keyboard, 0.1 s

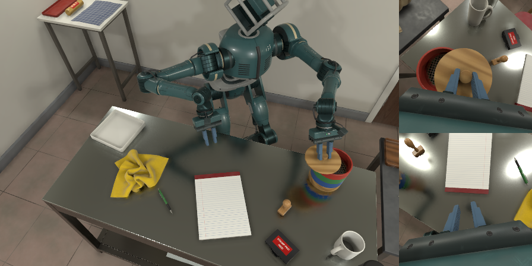R 4 977 742, 15 91 -39, -94 0 -35, 26. L 455 966 644, 9 87 -48, -98 1 -18, 27. Base. Camera 1162, -4 78 63, 100 5 0

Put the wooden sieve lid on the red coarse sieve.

L> d6 f1 w1 x26
